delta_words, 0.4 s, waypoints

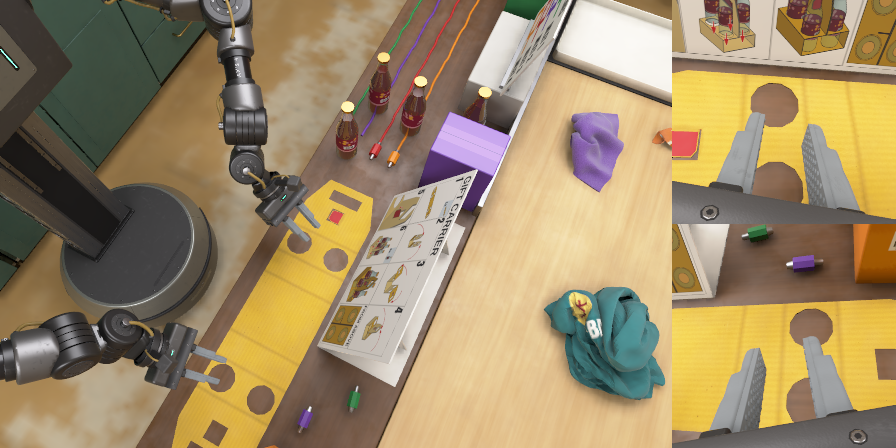R -241 992 105, 71 67 -20, -26 0 -96, 30. L -66 1025 411, 59 68 -45, -61 0 -79, 30. Base. Camera 1125, 0 92 38, 100 1 0

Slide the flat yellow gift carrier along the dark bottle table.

R right 26 down 61 near 32 cw 3 L right 27 down 40 near 18 ccw 2 tipright 1 B500500500
